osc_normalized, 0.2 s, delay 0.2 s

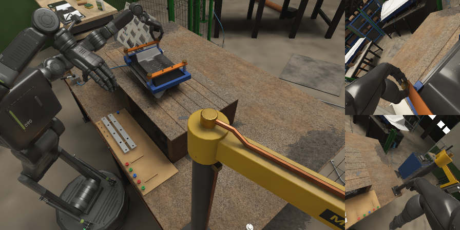R 429 71 639, 0 0 -100, 100 0 0, 96, tips 15 -12 123, 21 106 124, 4 106 125, -13 107 122, -28 104 102. L 298 838 394, 0 0 -100, -81 -59 0, 17, tips 16 -29 124, 24 -63 126, 6 -60 125, -10 -43 56, -22 -42 51. Base. Camera 885 -399 1090, -27 63 -73, 94 33 -5

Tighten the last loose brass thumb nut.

[0.000, 0.000, 0.000, 0.000, 0.000, 0.000, -1.00, 0.000, 0.000, 0.000, 0.000, 0.000, 0.000, 0.000, 0.000, 0.000, 0.000, 0.000, 0.000, 0.000, 0.000, 0.000, 0.005, -0.002, -0.003, -0.002, 0.001, 0.149, 0.93, 0.035, 0.108, 0.044, 0.013, -0.065, 0.021, -0.004, -0.031, 0.015, 0.000, 0.000, 0.000, 0.000, 0.000, 0.000, 0.000, 0.000, 0.000]
